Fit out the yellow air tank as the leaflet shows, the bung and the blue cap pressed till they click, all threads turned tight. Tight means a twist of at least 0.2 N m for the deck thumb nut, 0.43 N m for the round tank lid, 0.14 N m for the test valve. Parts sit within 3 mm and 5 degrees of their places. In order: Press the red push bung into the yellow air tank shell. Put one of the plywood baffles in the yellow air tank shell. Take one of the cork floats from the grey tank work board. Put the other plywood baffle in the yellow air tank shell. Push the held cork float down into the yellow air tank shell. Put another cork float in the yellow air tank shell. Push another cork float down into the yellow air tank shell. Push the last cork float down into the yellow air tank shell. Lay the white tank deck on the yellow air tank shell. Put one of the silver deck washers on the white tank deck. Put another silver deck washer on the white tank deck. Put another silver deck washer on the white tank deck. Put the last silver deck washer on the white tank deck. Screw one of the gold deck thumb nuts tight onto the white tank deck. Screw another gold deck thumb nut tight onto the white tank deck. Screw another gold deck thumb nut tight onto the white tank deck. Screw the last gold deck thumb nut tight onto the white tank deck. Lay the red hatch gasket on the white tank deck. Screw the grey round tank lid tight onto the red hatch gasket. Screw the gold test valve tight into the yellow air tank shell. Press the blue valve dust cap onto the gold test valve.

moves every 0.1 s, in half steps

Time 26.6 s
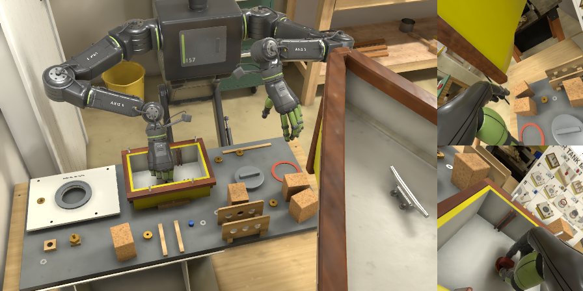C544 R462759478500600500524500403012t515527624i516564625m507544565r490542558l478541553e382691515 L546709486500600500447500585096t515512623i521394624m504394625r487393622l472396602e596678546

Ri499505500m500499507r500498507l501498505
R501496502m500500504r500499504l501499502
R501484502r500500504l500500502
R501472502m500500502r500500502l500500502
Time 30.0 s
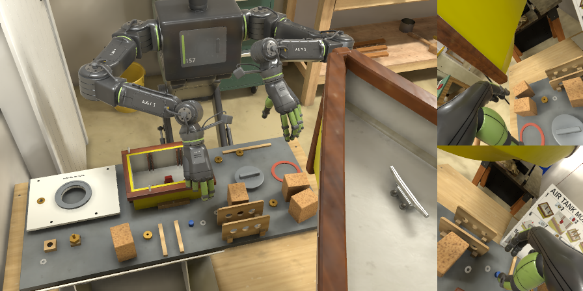C544 R494731442500600501524501403036t515522625i524573626m506572626r490540566l479539560e419677498 L546709486500600500447500585096t515512623i521394624m504394625r487393622l472396602e596678546

R590518444t501513497i499493498m500494498r500501498l500500498
R585528458t500504499i500496499m500497499r500501500l500499500
R570530471t501512497i499491499m500492498r500500498l500500498
R552524483t499495501i500501501m500500501r500500501l500500501
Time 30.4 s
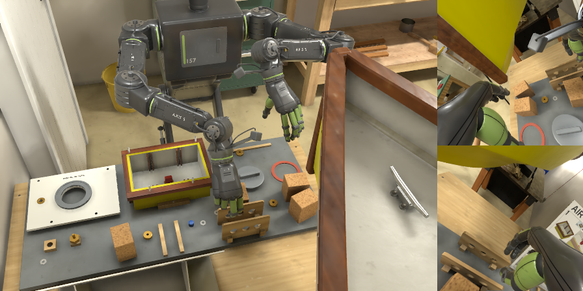C544 R513736432500600501524501403020t516531623i523566624m506567624r490541565l479539559e442683497 L546709486500600500447500585096t515512623i521394624m504394625r487393622l472396602e596678546

R535518490t500504499i500499500m500498500r499500500l501500500
R523512494t499493502i501503501m500503502r500500502l500500501
R508506497r500500501
R500500500
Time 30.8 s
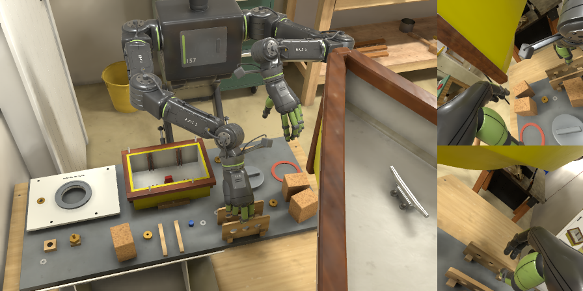C544 R519739430500600500524500403025t515528624i524567625m506568625r490540566l478539559e449685498 L546709486500600500447500585096t515512623i521394624m504394625r487393622l472396602e596678546

Ri500501500
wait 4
R497498502
hold
hold
hold
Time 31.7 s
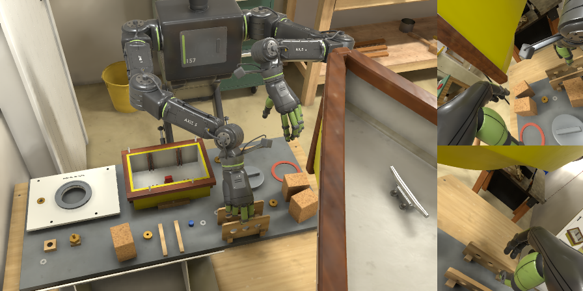C544 R518739430500600500524500403028t515526624i524568625m506568626r490540566l478539559e449685498 L546709486500600500447500585096t515512623i521394624m504394625r487393622l472396602e596678546

R506512498
R514530495
R512538496
R508536497
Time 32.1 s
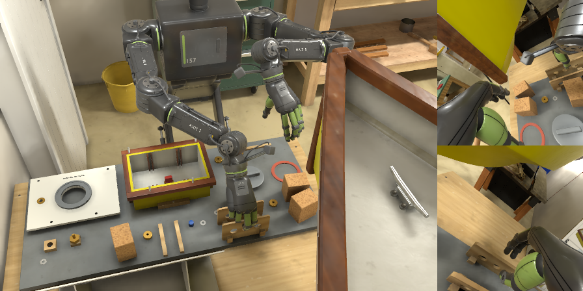C544 R521746429500600500524500403028t515526624i524568625m506568626r490540566l478539559e453689499 L546709486500600500447500585096t515512623i521394624m504394625r487393622l472396602e596678546

R502528499
R500520503
hold
R497500502
